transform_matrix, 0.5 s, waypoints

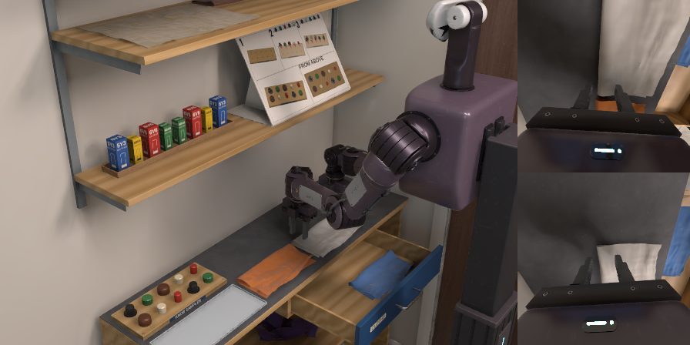R 541 -205 860, 1 0 -100, -100 -3 -1, 41. L 534 -1 860, 0 0 -100, -100 -3 0, 41. Base. Camera -543 1366 1966, 60 -66 -45, -74 -67 -1
right matrix: 0.029 -1.000 0.005 0.541 -1.000 -0.029 0.001 -0.205 -0.001 -0.005 -1.000 0.860; gripper: 0.041
left matrix: 0.028 -1.000 0.004 0.534 -1.000 -0.028 0.000 -0.001 0.000 -0.004 -1.000 0.860; gripper: 0.041
base: 0.000 0.000 0.000

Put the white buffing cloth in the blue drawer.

right matrix: 0.033 -0.999 0.001 0.544 -0.999 -0.033 0.000 -0.203 0.000 -0.001 -1.000 0.857
left matrix: 0.027 -1.000 0.000 0.537 -1.000 -0.027 0.000 0.001 0.000 0.000 -1.000 0.858
